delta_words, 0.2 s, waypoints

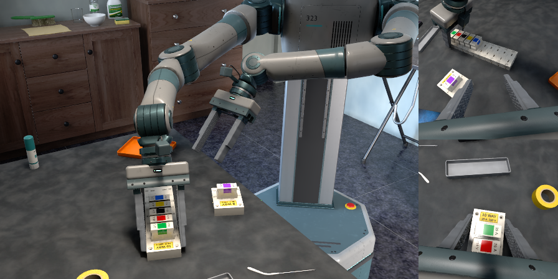R -104 594 734, 8 87 -49, -99 0 -15, 70. L -9 525 1010, -50 71 -50, -70 0 71, 72. Camera 614, -1 44 90, 100 1 0

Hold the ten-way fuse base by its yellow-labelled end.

R left 2 away 8 cw 3 close 10
